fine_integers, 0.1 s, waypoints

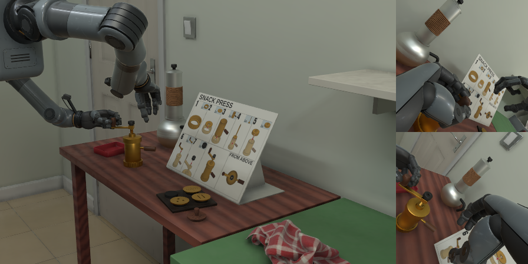R 450 -212 215, 19 0 -98, 86 49 17, 44, tips 16 17 123, 26 77 125, 6 77 124, -13 40 66. L 438 -27 162, -16 -99 -4, -99 16 0, 12, tips 17 -35 123, 25 -64 125, 6 -64 125, -14 -43 56. Base. Camera -668 -1480 616, 70 66 -27, 68 -73 0
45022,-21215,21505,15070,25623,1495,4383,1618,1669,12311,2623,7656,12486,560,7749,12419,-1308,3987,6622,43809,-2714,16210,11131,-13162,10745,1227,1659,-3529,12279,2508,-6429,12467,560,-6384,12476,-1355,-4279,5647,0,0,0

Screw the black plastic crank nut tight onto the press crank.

44415,-23591,21454,13563,26030,1688,4395,1575,1581,12323,2591,7714,12432,560,7736,12418,-1330,4006,6585,43832,-2657,16195,11217,-13219,10679,0,2001,-5752,11402,2416,-5223,12089,560,-5079,11952,-1345,-4283,5638,1,-1,3
